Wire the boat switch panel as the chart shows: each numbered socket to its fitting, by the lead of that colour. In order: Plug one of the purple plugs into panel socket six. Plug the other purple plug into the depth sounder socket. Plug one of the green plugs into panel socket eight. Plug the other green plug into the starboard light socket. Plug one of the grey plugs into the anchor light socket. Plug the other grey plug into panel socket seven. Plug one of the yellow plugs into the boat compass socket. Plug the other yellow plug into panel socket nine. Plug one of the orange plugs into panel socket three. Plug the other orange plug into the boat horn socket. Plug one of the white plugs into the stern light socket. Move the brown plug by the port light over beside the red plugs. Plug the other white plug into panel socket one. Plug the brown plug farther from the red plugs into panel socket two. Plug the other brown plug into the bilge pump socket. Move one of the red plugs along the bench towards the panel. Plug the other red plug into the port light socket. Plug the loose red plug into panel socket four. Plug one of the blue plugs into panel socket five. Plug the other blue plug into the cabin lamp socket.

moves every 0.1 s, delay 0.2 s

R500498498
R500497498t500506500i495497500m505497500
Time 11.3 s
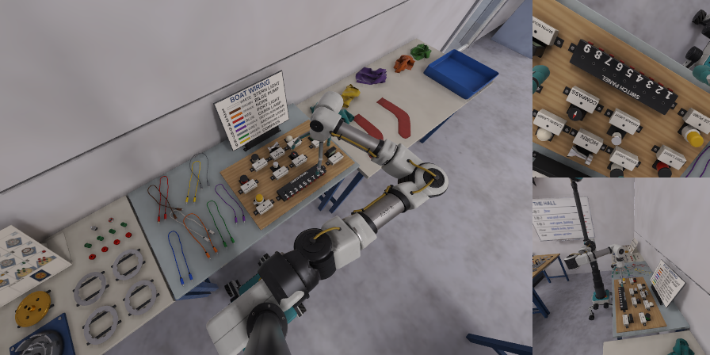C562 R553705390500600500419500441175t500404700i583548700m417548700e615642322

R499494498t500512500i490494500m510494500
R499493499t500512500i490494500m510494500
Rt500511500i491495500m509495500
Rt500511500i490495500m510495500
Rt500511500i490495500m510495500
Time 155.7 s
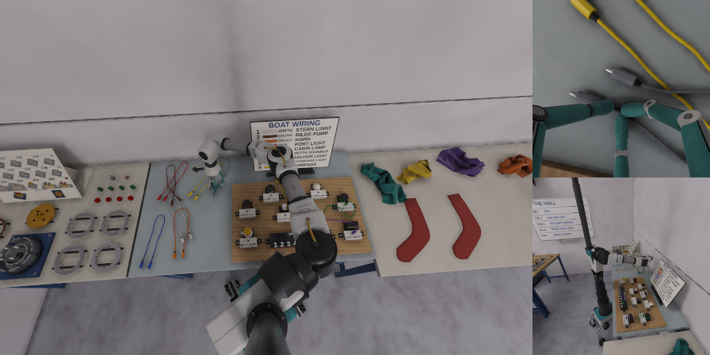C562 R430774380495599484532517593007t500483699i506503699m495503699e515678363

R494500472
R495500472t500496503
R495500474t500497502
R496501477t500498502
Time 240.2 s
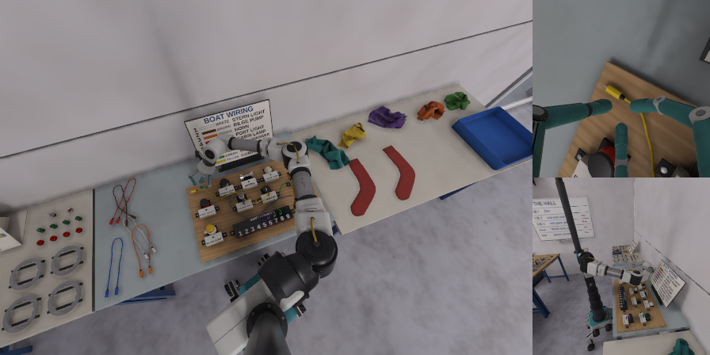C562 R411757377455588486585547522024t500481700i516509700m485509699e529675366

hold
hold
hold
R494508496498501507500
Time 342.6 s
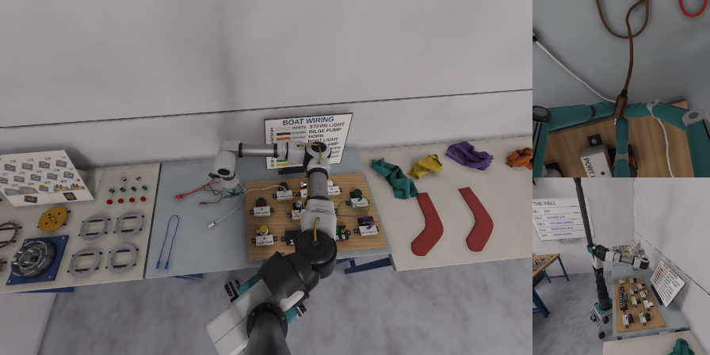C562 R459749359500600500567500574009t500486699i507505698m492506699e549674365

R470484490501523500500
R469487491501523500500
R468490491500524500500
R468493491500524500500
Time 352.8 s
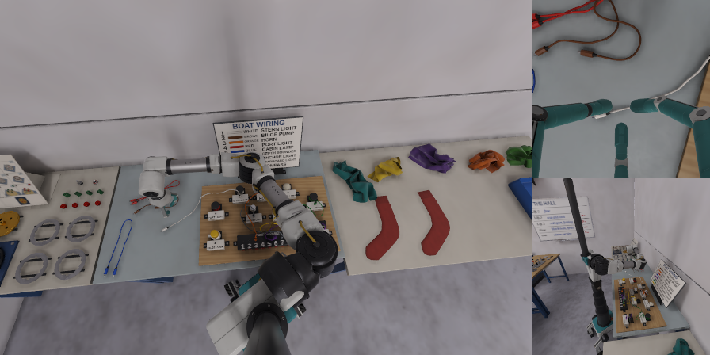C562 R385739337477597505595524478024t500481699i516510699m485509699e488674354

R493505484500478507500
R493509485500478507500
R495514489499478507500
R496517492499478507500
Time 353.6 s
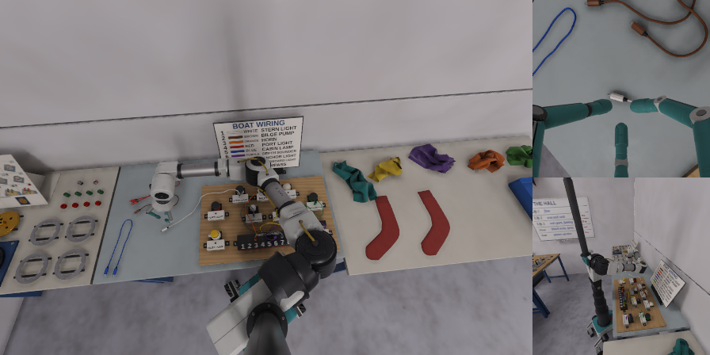C562 R380746328463592489589538526024t500481699i516510699m485509699e493682354

R499521500497478507500
R499521500496479506500
R500520500497483505500
R500519500498488503500
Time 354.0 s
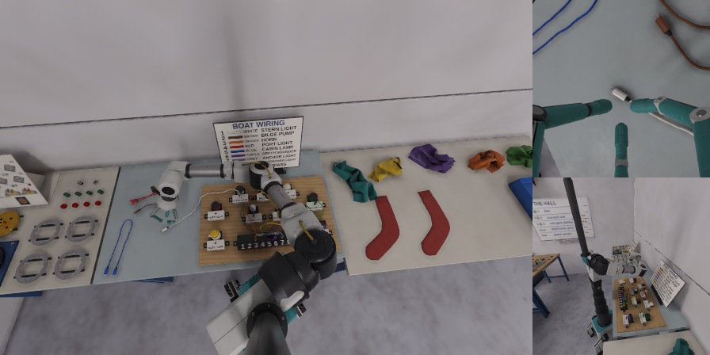C562 R379752328461589478578545543024t500481699i516510699m485509699e496689353

R500514499
hold
hold
hold
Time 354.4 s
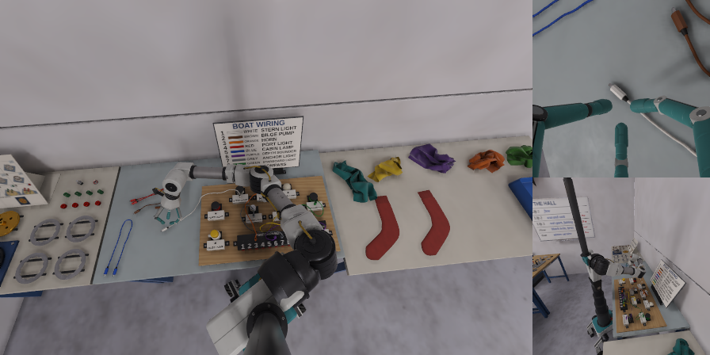C562 R379759327462587469568550554024t500481699i516510699m485509699e497694351

hold
hold
hold
R501499500
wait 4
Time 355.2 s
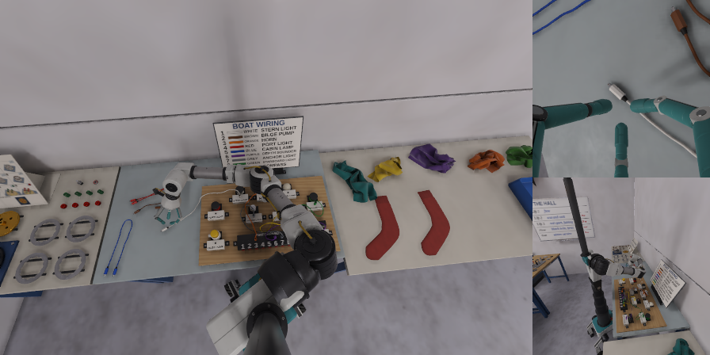C562 R380759328461587469568550554024t500481699i516510699m485509699e497694351

R497507495497501505500
R494514493493503510500
R492522490491504513500
R491522491490505514500
R491524491491505512500
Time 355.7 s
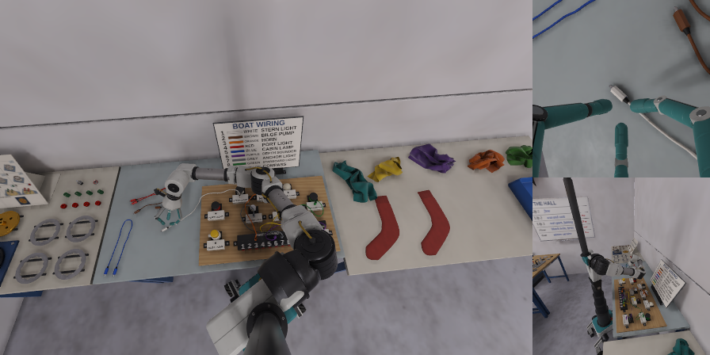C562 R379761327458584467566554552024t500481699i516510699m485509699e499697350

R493524493493504510500
R495522495496503507500
R497517496
R498511497
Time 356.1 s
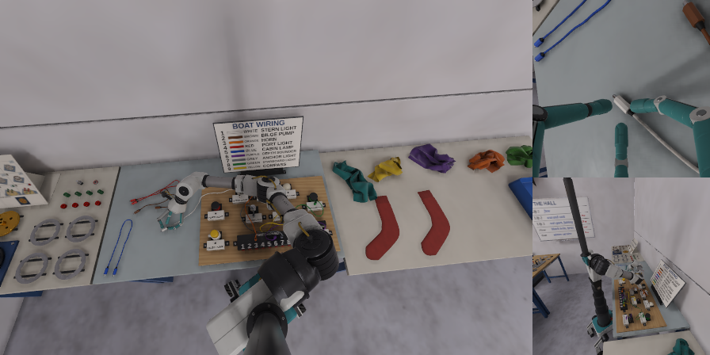C562 R375767324446574461561567543024t500481699i516510699m485509699e504708345

hold
Rm499501501
Rm499502501
Rm498503502
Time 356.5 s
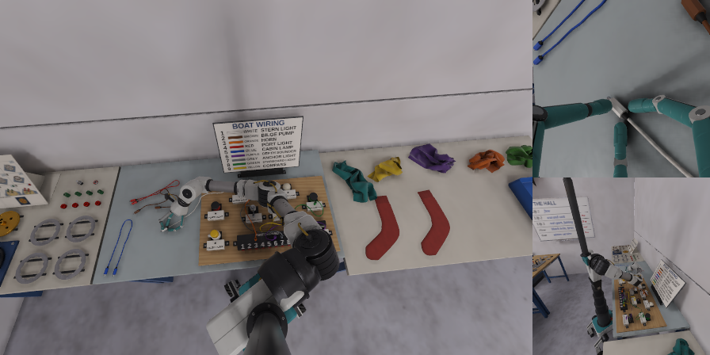C562 R374772323441570460558571540022t500481699i515507699m485507698e504712343

Ri502504502m498504502
Rt500506500i488495498m512495498
Rm512496498
Ri490496498
Ri494499499m506499499
Ri494500499
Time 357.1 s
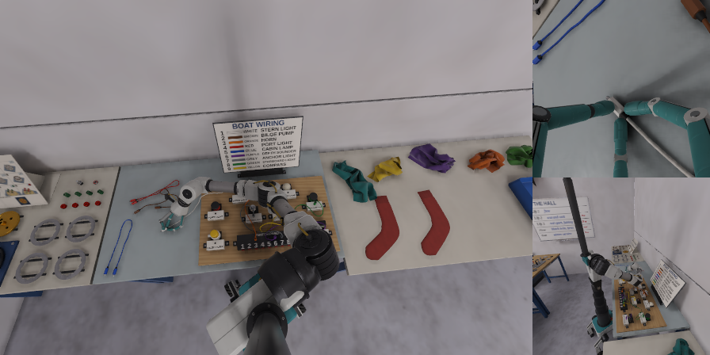C562 R374773323441571460558571540009t500486699i508504698m492504698e504712342

Rt500502500
hold
hold
hold
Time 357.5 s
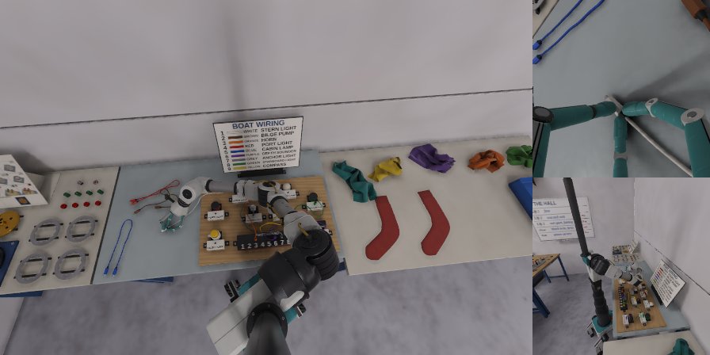C562 R374773323441571460558571540008t500487700i508504699m492504699e504712342

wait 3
R500499499
R500498499
R500497499
R500494499
R500490498
R500486498
R500488498
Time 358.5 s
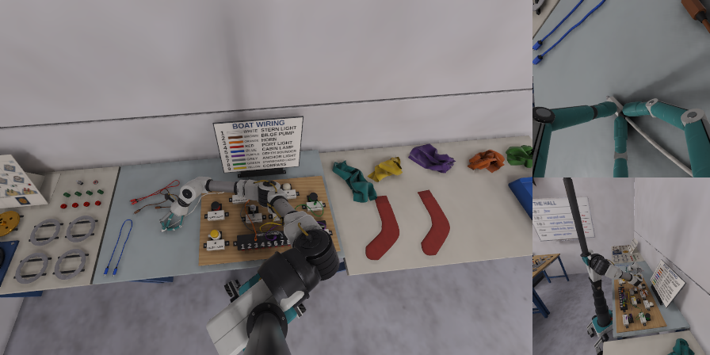C562 R374772323441571460558571540007t500488700i508504699m492504699e505712343

hold
hold
hold
R499486499500500499500
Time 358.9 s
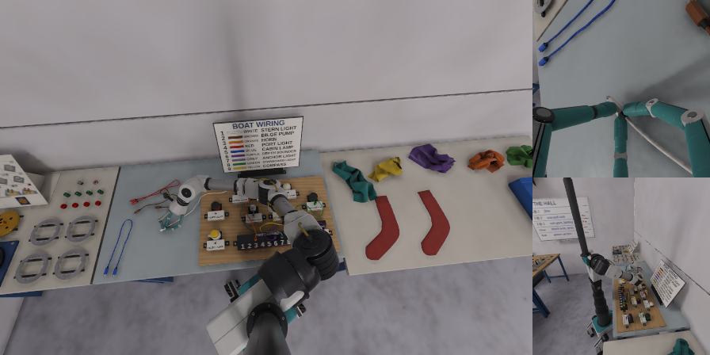C562 R374769323442571460558571540007t500488700i508504699m492504699e505710344

R499472499501499498500
R498455498504497494500
R498445498507495490500
R497435497509494487500
R498430497511494486500
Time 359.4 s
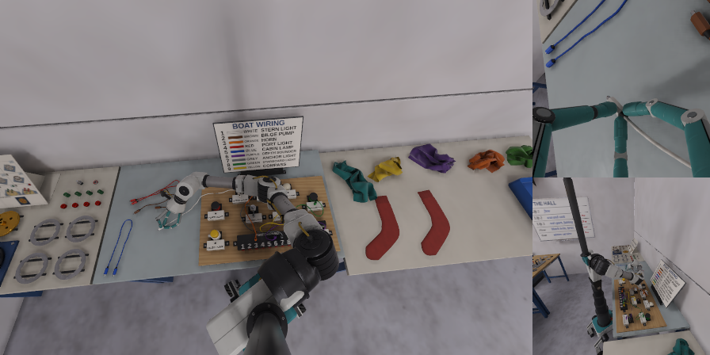C562 R374764323442572460559570541007t500488700i508504699m492504699e504706347

R501428495512493486500
R507429495512493485500
R517433492512493485500
R528438490512493485500
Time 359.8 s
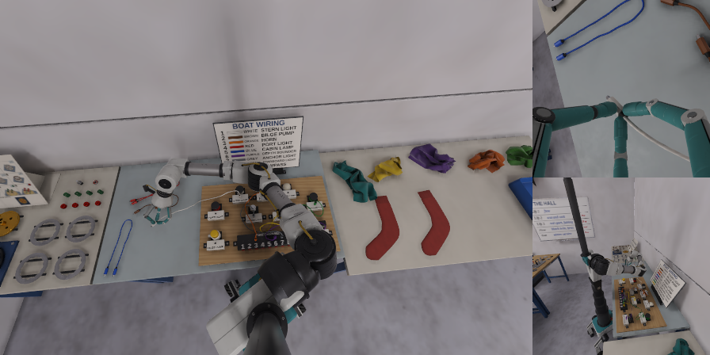C562 R374741323458584466565554553007t500488700i508504699m492504699e494687352

R541448487512493486500
R551460486513493486500
R558474484513493486500
R562485483513493486500
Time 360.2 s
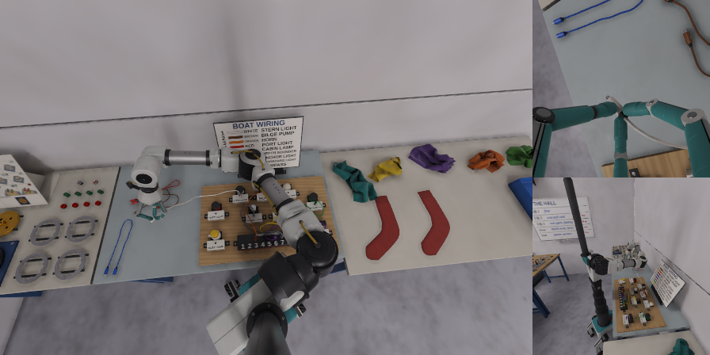C562 R384720321475594476568535565007t500488700i508504699m492504699e488668355

R564494482513493487500
R566499482514493487500e512488507
R566502481514493487500e512482507
R565503481514493487500
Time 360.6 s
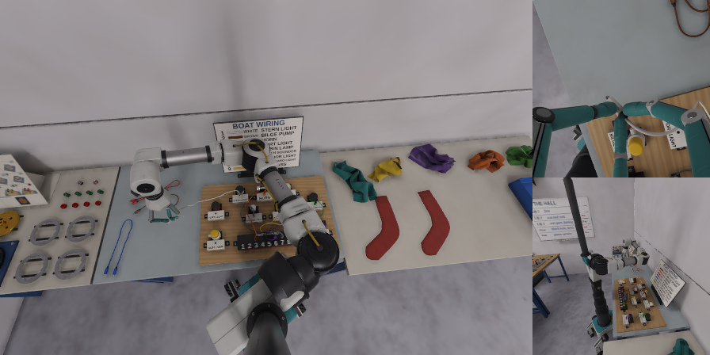C562 R402714317489599488567516573007t500488700i508504699m492504699e492659359

R565503481514493487500
R566504480514493488500
R566505480515493488500e501442496
R566506480515493488500e498429492
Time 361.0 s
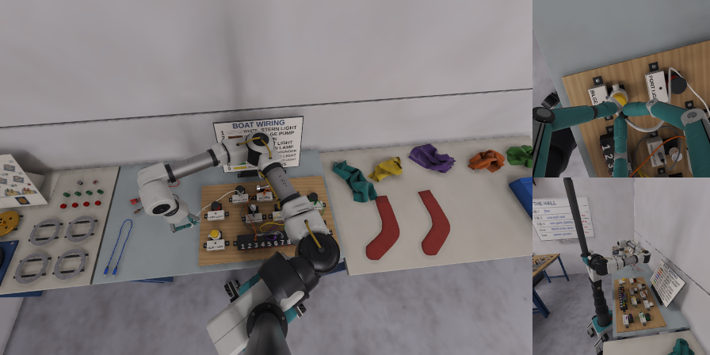C562 R428714312504600507560492579007t500488700i508504699m492504699e495652361

R565509481515493488500e491435487
R564517480515494489500e482457482
R558529483515494490500e470480479
R550540486516494490500
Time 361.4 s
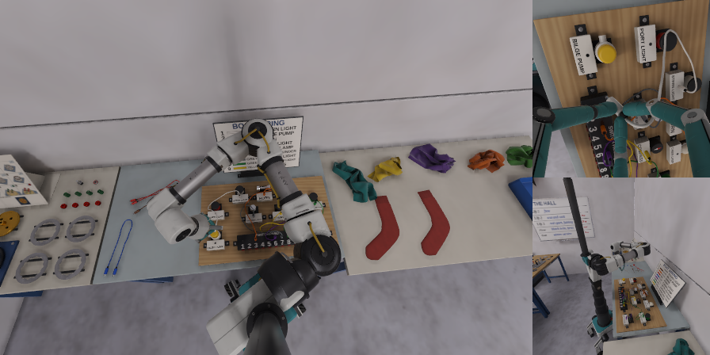C562 R448716308514596524552473581007t500488700i508504699m492504699e493634358

R536552488515494490500
R521560491515493491500
R509562493515494492500
R503558495514494493500
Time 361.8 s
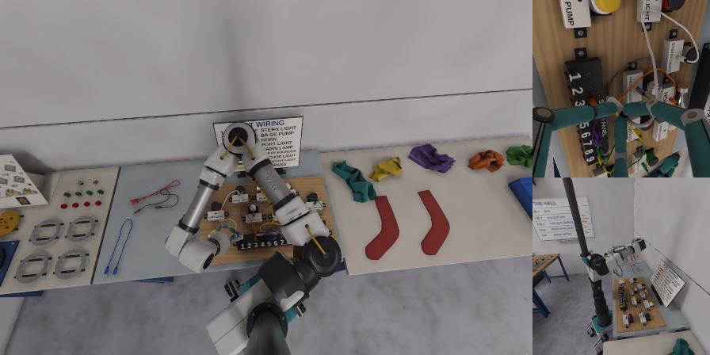C562 R469728305523587544541450576007t500488700i508504699m492504699e479632350

R500548496510496495500
R500536497506497497500
R500522498
R501510499501499500500
